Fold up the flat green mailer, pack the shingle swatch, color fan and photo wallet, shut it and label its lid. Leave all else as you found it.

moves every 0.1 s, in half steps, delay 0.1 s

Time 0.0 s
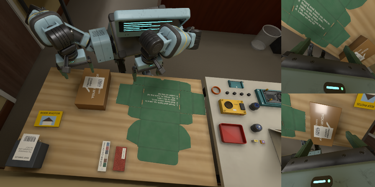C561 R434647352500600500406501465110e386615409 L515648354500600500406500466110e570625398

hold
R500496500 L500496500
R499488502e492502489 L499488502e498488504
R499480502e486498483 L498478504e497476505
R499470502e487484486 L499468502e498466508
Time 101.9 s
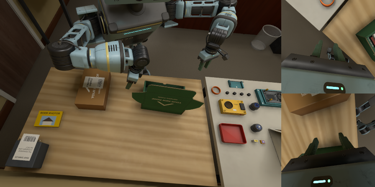C561 R488670358473596502507500600075e429612352 L604671390506599488411500455036e633623465

R382504465501498503528
R385504453501498503500e392520530
R389504444500498500500e395520538
R391502440500498500500e404524541
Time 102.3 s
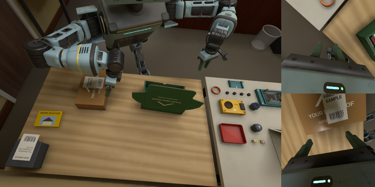C561 R466671352472596502506500600110e403617357 L604671390506599488411500455036e633623465

R392502439499498502500e418526542
R393502437499496502500e427528542
R392502439e432526545
R392504439500498500500
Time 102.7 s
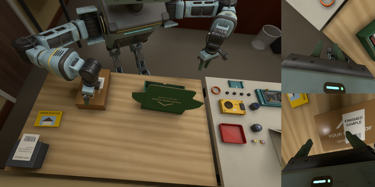C561 R439671337473596501503500600110e384622367 L604671390506599488411500455036e633623465

R394502440
R395502438499498502500
R393502437499496502500
R394502440
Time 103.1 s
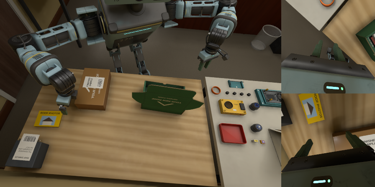C561 R415672324473596501502499600110e374628375 L604671390506599488411500455036e633623465

R397502442
R418502450497498501500e492500511
R441502463
R469498478
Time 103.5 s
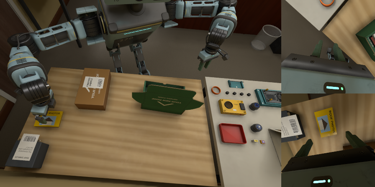C561 R396672315473596501501499600110e370630379 L604671390506599488411500455036e633623465

R489500492
hold
hold
hold
R495522502
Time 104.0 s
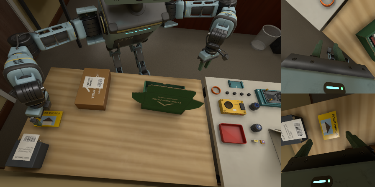C561 R391672312472596500500500600110e370630380 L604671390506599488411500455036e633623465

R488548505
R478574506
R475590504
R474590502
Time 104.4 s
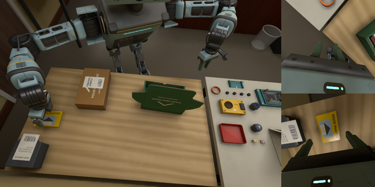C561 R389682313472596500500500600110e368633382 L604671390506599488411500455036e633623465

R477578501
R484556500
R488536500
R496516500
